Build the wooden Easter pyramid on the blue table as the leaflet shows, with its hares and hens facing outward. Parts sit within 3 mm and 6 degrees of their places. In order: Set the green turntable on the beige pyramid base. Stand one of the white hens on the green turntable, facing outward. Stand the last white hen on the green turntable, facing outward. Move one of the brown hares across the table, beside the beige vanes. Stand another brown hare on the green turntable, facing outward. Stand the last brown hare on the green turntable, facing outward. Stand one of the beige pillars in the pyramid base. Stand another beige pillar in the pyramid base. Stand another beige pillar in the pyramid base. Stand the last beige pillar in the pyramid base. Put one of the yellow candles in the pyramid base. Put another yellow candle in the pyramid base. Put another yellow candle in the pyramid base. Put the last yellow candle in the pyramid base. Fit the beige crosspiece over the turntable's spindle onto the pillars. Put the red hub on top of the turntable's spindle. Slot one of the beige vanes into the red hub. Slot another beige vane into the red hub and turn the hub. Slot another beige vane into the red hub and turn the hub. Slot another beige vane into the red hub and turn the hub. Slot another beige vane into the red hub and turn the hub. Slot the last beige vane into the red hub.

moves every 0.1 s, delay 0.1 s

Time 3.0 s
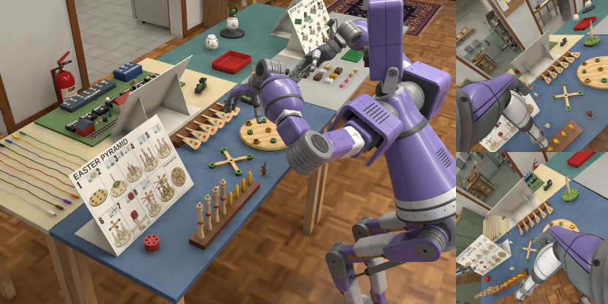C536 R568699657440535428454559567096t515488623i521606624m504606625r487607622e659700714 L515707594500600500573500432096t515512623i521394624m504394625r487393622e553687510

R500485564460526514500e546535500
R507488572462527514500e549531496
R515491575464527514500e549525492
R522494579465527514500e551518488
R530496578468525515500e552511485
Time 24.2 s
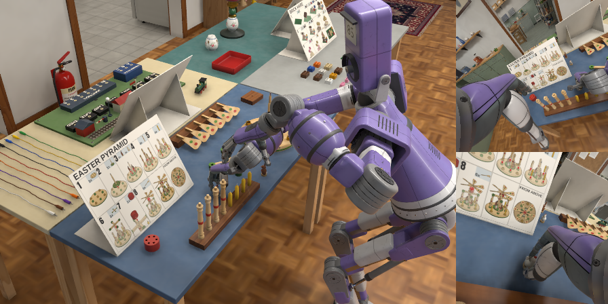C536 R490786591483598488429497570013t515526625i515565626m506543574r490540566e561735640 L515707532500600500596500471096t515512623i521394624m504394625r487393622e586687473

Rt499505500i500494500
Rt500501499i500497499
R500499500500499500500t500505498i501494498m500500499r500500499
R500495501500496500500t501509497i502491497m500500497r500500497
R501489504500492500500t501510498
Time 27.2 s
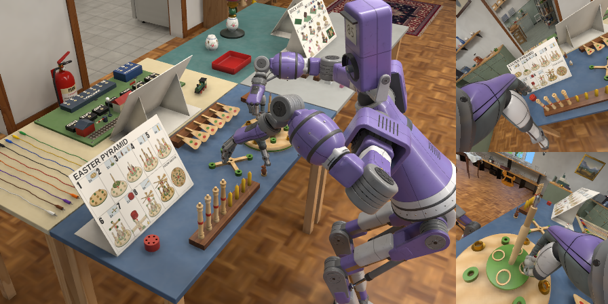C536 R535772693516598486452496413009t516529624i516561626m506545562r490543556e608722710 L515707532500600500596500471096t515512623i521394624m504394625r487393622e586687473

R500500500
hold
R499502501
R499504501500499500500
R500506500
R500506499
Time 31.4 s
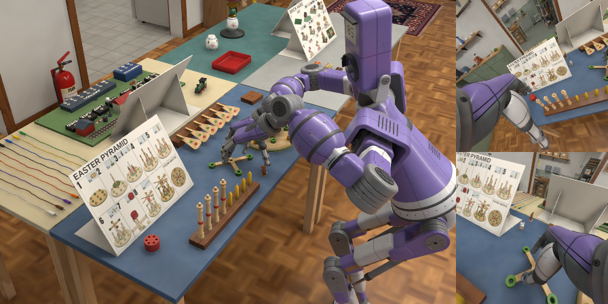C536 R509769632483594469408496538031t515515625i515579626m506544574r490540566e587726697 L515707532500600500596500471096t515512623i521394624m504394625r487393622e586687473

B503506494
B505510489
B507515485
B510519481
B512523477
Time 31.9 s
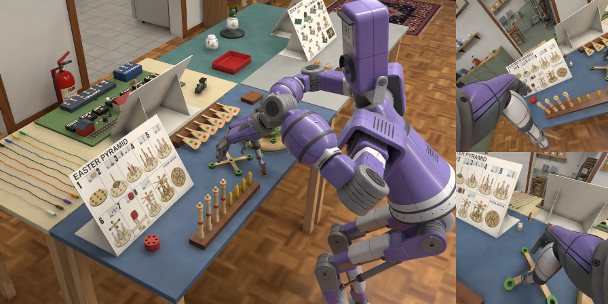C536 R507769633482594469409496541031t515515625i515579626m506544574r490540566e587726696 L509707532500600500595500468096t515512623i521394624m504394625r487393622e580687472

B514526474
B515529470
B516531468
B518535465
B520537463
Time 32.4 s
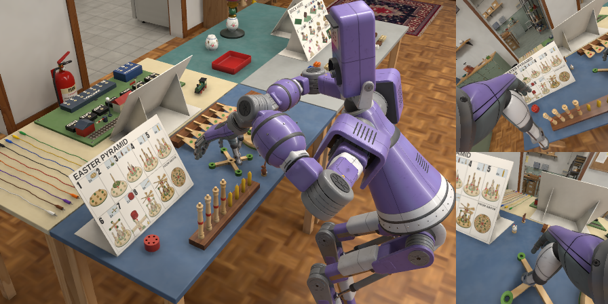C536 R501769635479593471414496550031t515515625i515579626m506544574r490540566e587726690 L493707535500600500591500458096t515512623i521394624m504394625r487393622e558687468

B521538461
B521539459
B521540459
B521539460
B521539460
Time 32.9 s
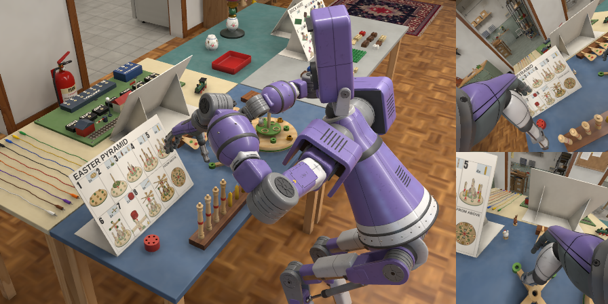C536 R493769638475594474422496562031t515515625i515579626m506544574r490540566e586726681 L471707540500600500584500446096t515512623i521394624m504394625r487393622e526686465

B521538460
B520537462
B519536464
B518533466
B516531468
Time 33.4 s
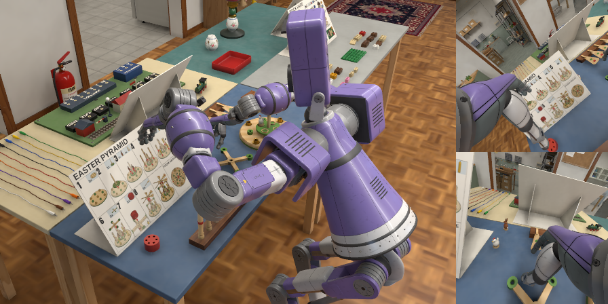C536 R485769643472594478431496572031t515515625i515579626m506544574r490540566e583726673 L450707549500600500576500435096t515512623i521394624m504394625r487393622e495686467

B514527472
B513524475
B511520479
B508517483
B506513487
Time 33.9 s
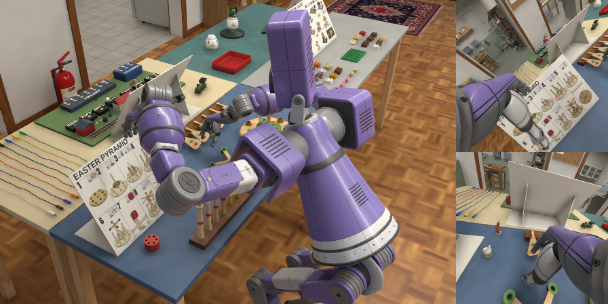C536 R481769647470594481438496578031t515515625i515579626m506544574r490540566e581726667 L437707557500600500570500428096t515512623i521394624m504394625r487393622e472686471

B504508492
B502504496
hold
hold
hold
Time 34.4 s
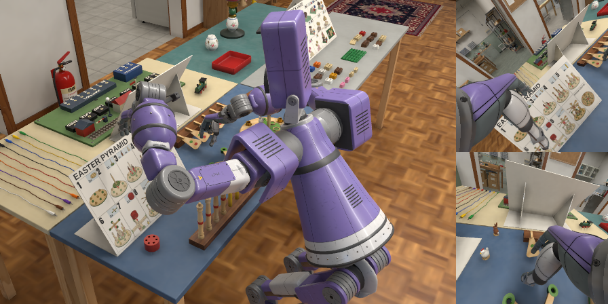C536 R480769648470594481439496579031t515515625i515579626m506544574r490540566e580726665 L434707559500600500568500427096t515512623i521394624m504394625r487393622e466687473

hold
R494500495500505500500
R487499489499511501500
R478500481499516501500
R471501475499520501500
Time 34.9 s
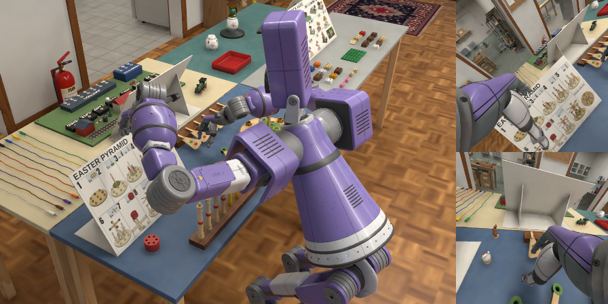C536 R477768646468593483447497585031t515515625i515579626m506544574r490540566e576727664 L434707559500600500568500427096t515512623i521394624m504394625r487393622e467687473

R466502469499523502500e439509474
R464504468500525502500e438508467
R467507471500524502500e443509463
R473511478500522502500e455510464
R482513488500516502500
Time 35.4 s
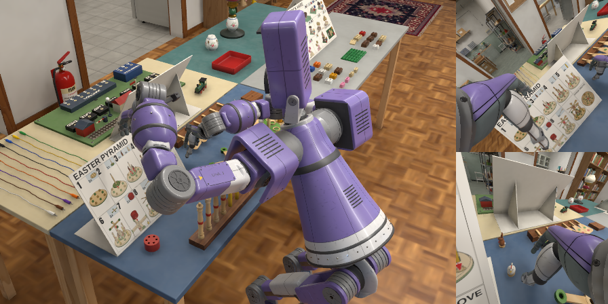C536 R460771632461592497485497599031t515515625i515579626m506544574r490540566e548732651 L434707558500600500568500427096t515512623i521394624m504394625r487393622e467686473

R489513495500510501500
R495508499500505501500
hold
hold
hold
R496510500t500505500i500494500
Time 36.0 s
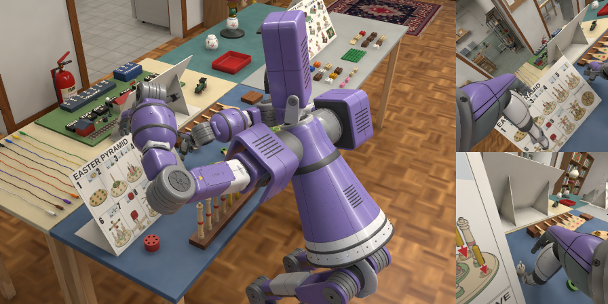C536 R456775630459591502498497600031t515515625i515579626m506544574r490540566e540735642 L434707559500600500568500427096t515512623i521394624m504394625r487393622e467687473

R492520501501500499500
R490525501t500505500i500493500
R490523501500499500500t500505500i500493500
R493518500t500504500i500493500
R495510500t500505500i500493500
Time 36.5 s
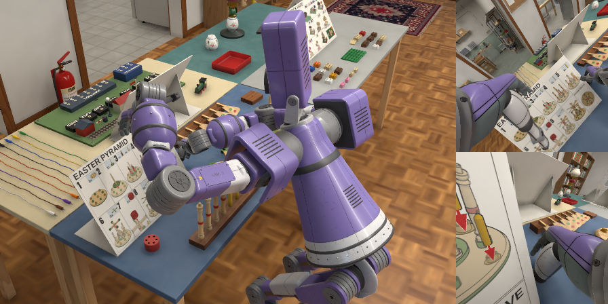C536 R452784630460592502498497600021t515521625i515570626m506544574r490540566e538739639 L434707559500600500568500427096t515512623i521394624m504394625r487393622e466687472

R498504500t500505500i500493500
R499502500t500505500i501492500
Rt500505500i501492500
Rt500501499i501495499
Rt500506498i501494497r500500499
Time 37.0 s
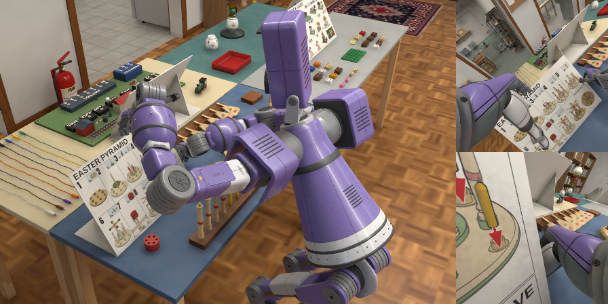C536 R451786630460591502498497600010t515527625i516561627m506544574r490540566e538740638 L434707559500600500568500427096t515512623i521394624m504394625r487393622e466687472

Rt501511497i502490496m500500497r500500497
R501498500i501492497
R501490501m500500497r500500497e500492504
R503480503500498500500t501509498m500500497r500500497e501487509
R510469508500496500500m500500497e510484519
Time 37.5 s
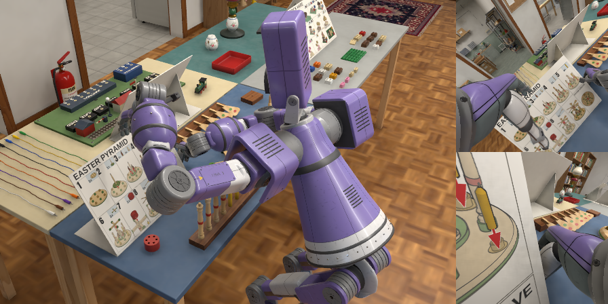C536 R451785630459591502497497600009t515527624i516559625m506544571r490540563e538739638 L434707559500600500568500427096t515512623i521394624m504394625r487393622e466687472

R521463513500494500500m500500497r500500497e519484527
R535462518500494500500e532484535
R546468520500494499500t501510498m500500497r500501497e542487537
R555475522500494499500e552490536
R559482521500494499500m500500497r500501498e558492532
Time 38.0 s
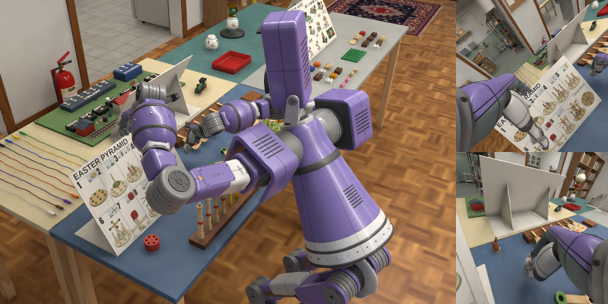C536 R464768637459591499489496599010t515527624i516559625m507544567r490541558e550732652 L434707559500600500568500427096t515512623i521394624m504394625r487393622e466687473

R562488520500495500500e564493528
R563493519500495500500e568494522
R563497520499495499500t501509498i501491497m500501498r500501499e573493516
R563500520499495499500e578491509
R563503520500495499500e582488501
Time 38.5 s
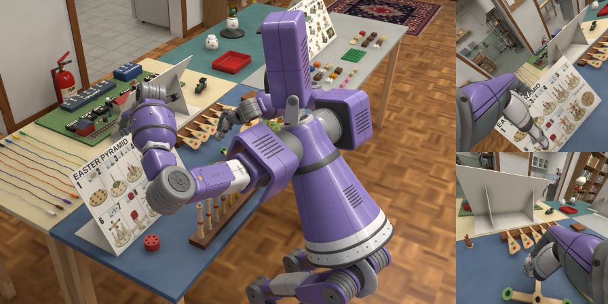C536 R495762647459591495479496598009t515528624i516560625m507544563r490542556e583728665 L434707559500600500568500427096t515512623i521394624m504394625r487393622e466687472

R563504521500495499500e586483492
R561506523500495500500e587479481
R561507525500495500500
R559508527500494500500
R557508531500494499500
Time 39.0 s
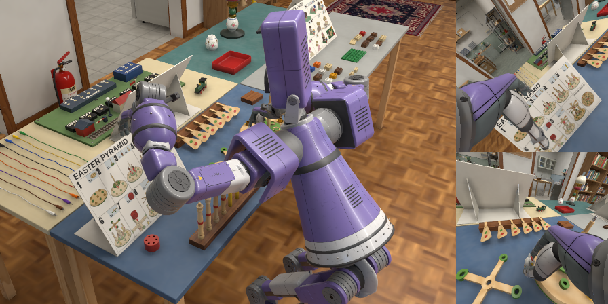C536 R527765658460591491471496595010t515527624i516559625m507545562r490543556e627719659 L434707559500600500568500427096t515512623i521394624m504394625r487393622e466687472

R554508539499493499500
R546508543499491500500
R531506544500490500500
R518505541500489500500
R505506528500491501500
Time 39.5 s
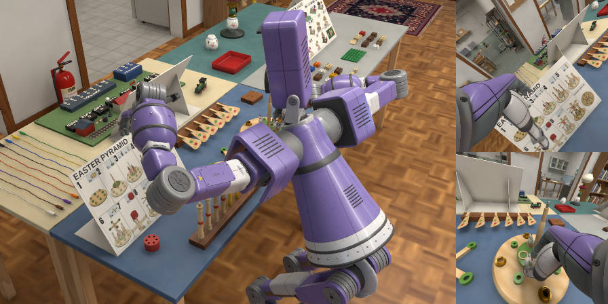C536 R552769677463592485457497590010t515527624i516559625m507545562r490543556e650705642 L434707558500600500568500427096t515512623i521394624m504394625r487393622e466687472

R500508514501494501500
R499507504
hold
hold
hold
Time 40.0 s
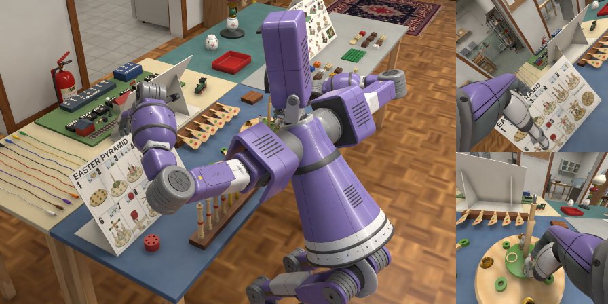C536 R553771685464591482449496586010t515527624i516559625m507545562r490543556e649706643 L434707559500600500568500427096t515512623i521394624m504394625r487393622e466687472

R500501500499500499500
R499503501498499499500
R497505502497498498500
R498506501498499499500
R499505500
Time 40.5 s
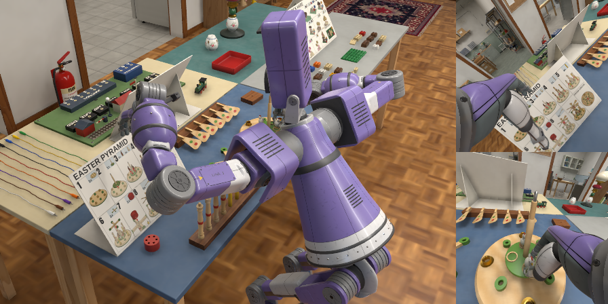C536 R552773685466592479448500585010t515527624i516559625m507545562r490543556e648707644 L434707559500600500568500427096t515512623i521394624m504394625r487393622e466687472

R500505500
R500505500
R500504500
hold
hold
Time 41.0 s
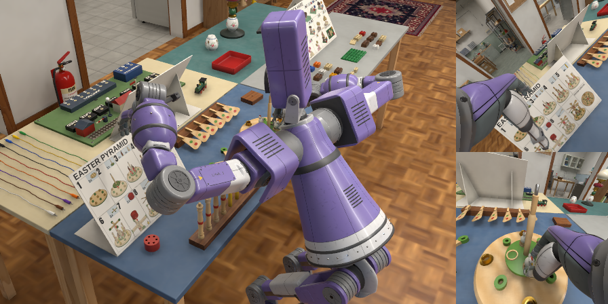C536 R552775685465591479448500585010t515527624i516559625m507545562r490543556e647708645 L434707559500600500568500427096t515512623i521394624m504394625r487393622e466687472

Ri501492498
R500501500t501504499i501496499
Rt500499500i500500499
Ri500501500
Rt500499500i500502500
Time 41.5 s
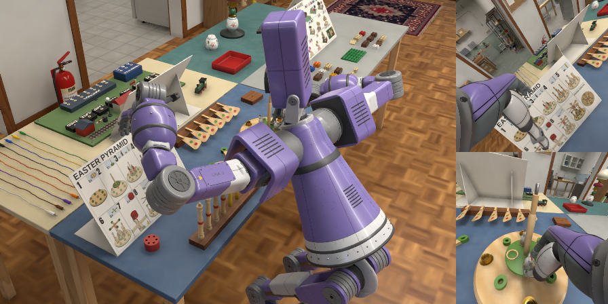C536 R552775685465591479448500585012t515526624i516561625m507545562r490543556e647708645 L434707559500600500568500427096t515512623i521394624m504394625r487393622e466687472

Rt500498500i500502500
R501499500t500496500i499503500
R504490502t500492500i499511500m500500502r500499504
R508478504t500490500i500514500m500499507r500499505
R512460508t500494500m500499505r500499505e512492488
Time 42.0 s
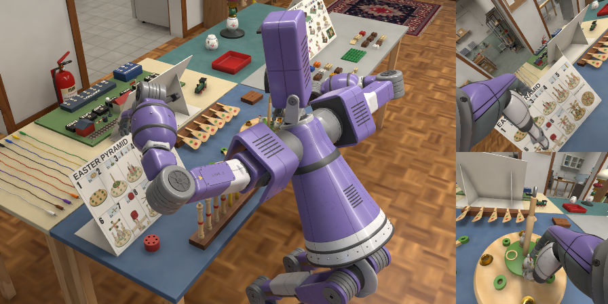C536 R553773685465591479448500585022t515520624i515569626m507545564r490542558e647708645 L434707559500600500568500427096t515512623i521394624m504394625r487393622e466687472

R514446511500499501500t500498500i500505500m500500506r500499505
R508437512499498502500m500500506r500499505
R499435510498498502500t500501500
R481441505498498502500
R466453501499498502500
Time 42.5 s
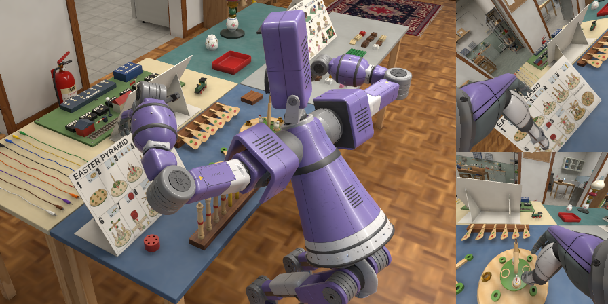C536 R556744690464590477446500584029t515516624i515577626m507544573r490541565e651704640 L434707558500600500568500427096t515512623i521394624m504394625r487393622e466687472

R450466497499498502500
R441480493499498502500
R434493489499498503500
R433502488499499503500e449512530
R432508486499499502500e447511526
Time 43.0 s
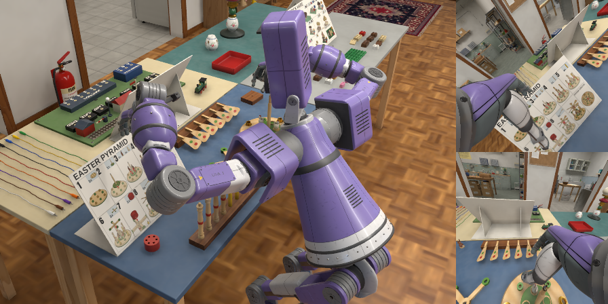C536 R528732687461588474443499582029t515517624i515577626m507544574r490541566e633711656 L434707559500600500568500427096t515512623i521394624m504394625r487393622e467686473

R433513485500499502500
R433519483500499502500
R436521483499499503500
R438524481
R440527480500499502500e448514502
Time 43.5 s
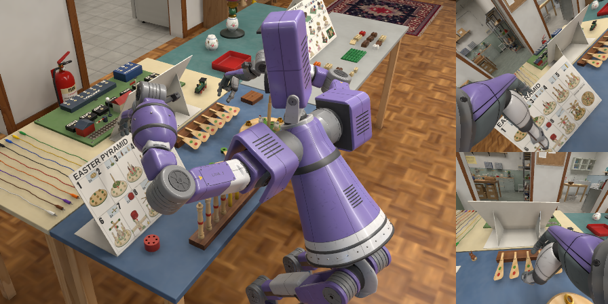C536 R494739679459587471441499581029t515517624i515577626m507544574r490541566e604718667 L434707559500600500568500427096t515512623i521394624m504394625r487393622e466686472

R441529479500498502500e449514498
R440530477499498503500e448516494
R444532476e451518490
R446534474499499503500e452519486
R447536472499498503500e455519482
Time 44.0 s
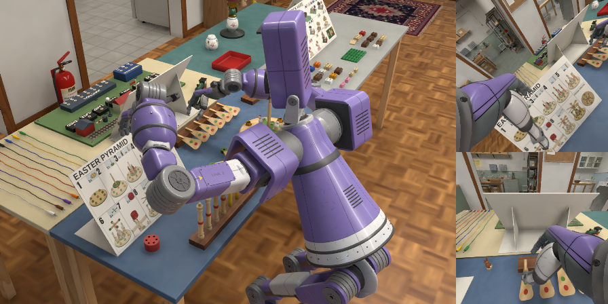C536 R464754667457585469439499579029t515517624i515577626m507544574r490541566e577725665 L434707559500600500568500427096t515512623i521394624m504394625r487393622e467687473

R451537470499498503500
R455539469499498503500
R462538470499498503500
R474531478499499503500
R484523486
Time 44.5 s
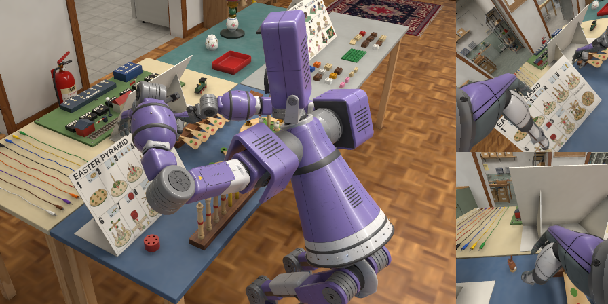C536 R441772651455582464436498577029t515517624i515577626m507544574r490541566e555735654 L434707559500600500568500427096t515512623i521394624m504394625r487393622e466686472

R493513494500500502500
hold
hold
hold
hold
hold
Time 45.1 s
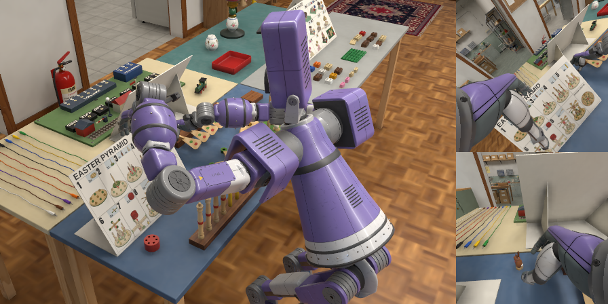C536 R438776649453581464436497577029t515517624i515577626m507544574r490541566e552739650 L434707559500600500568500427096t515512623i521394624m504394625r487393622e466687472

R495498501500505500500
R491496501500510500500
R491498499500510500500
R494502498500507500500e492499495
R497503499
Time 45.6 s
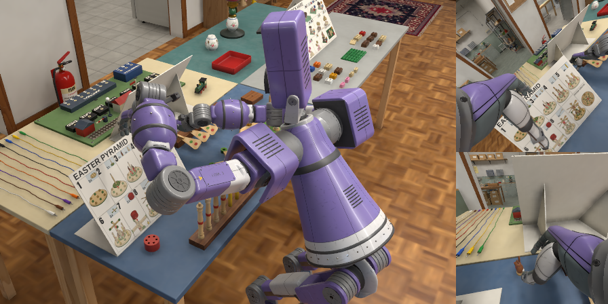C536 R435776649450581470445497583029t515517624i515577626m507544574r490541566e549740648 L434707558500600500568500427096t515512623i521394624m504394625r487393622e466687472

hold
hold
hold
R494509497t500505500i500495500
R489517494500501500500
R486522491t500505500i500494500
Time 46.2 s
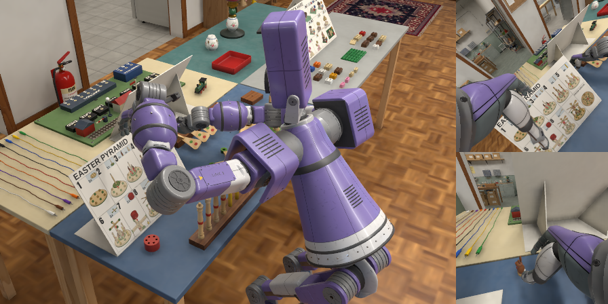C536 R433779648449581470446497584025t515519624i515574626m507544574r490541566e547739646 L435707559500600500568500427096t515512623i521394624m504394625r487393622e466687473

R488520492t500504500i500494500
R491516494t500504500i500494500
R494510497t500504500i500494500
R497504499t499504500i500494500
R499502499t499504500i500494500
